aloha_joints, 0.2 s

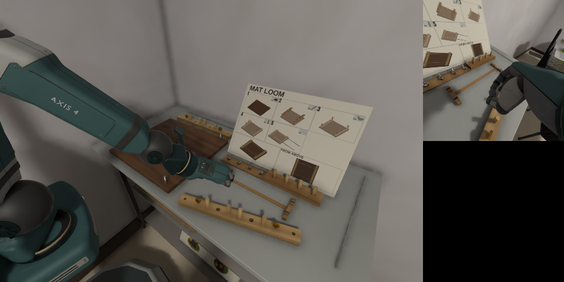R joints 29 2 138 -4 41, 476 -196 104, 39 23 -89, 49 -87 -1, 0, tips 18 40 107, 20 53 109, 6 43 74. Torso joints 486. Base. Camera 194 -486 526, 55 61 -57, 73 -69 -4
[0.514, 0.029, 2.401, -0.063, 0.708, 0.00, 0.018, 0.040, 0.107, 0.020, 0.053, 0.109, 0.006, 0.043, 0.074, 0.486, 0.000, 0.000, 0.000]

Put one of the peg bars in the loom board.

[0.549, 0.069, 2.384, -0.081, 0.689, 0.25, 0.015, 0.015, 0.111, 0.016, 0.078, 0.112, 0.006, 0.044, 0.074, 0.486, 0.000, 0.000, 0.000]
